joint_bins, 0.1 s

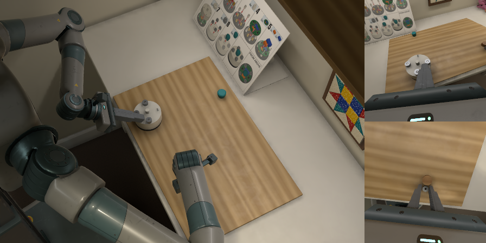R joints 56 69 -85 131 -117 78 77, 394 -345 24, 0 0 -100, -21 -98 0, 25. L joints 55 20 -110 138 -8 -100 92, 433 -24 72, 73 -31 -61, -39 -92 0, 0. Torso joints 775. Base. Camera 34 -846 1534, 30 42 -86, 79 -61 -2

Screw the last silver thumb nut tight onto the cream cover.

128 128 128 128 128 128 128 26 128 128 128 128 128 128 128 0 128 128 128 128
